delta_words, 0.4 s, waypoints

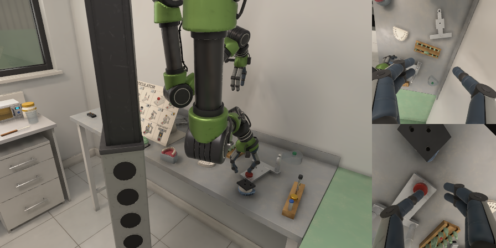R 241 593 856, -5 100 1, -99 -5 10, 39, tips 0 -29 146, 12 27 147, -12 27 147. L 253 307 1128, 0 100 0, 52 0 86, 74, tips 0 46 146, 12 -45 147, -12 -45 147. Base. Camera 639, 0 41 91, 100 0 0

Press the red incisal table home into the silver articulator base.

R down 6 tipaway 0 close 1t500500500i500499500m500500500 L right 0 close 1t500500500i500500500m500500500 B500500500
